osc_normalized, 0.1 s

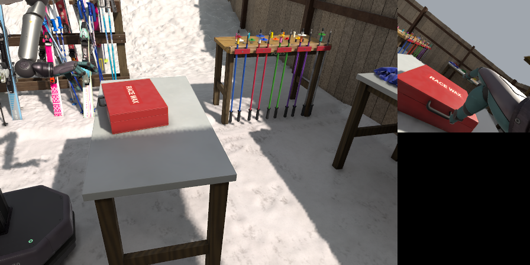R 470 -6 983, 68 -1 -74, 74 -1 68, 96, tips 15 -12 123, 23 101 126, 7 106 125, -10 40 66, -21 39 60. Base. Camera 463 -1334 1471, 34 78 -52, 93 -38 3

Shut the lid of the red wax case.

done
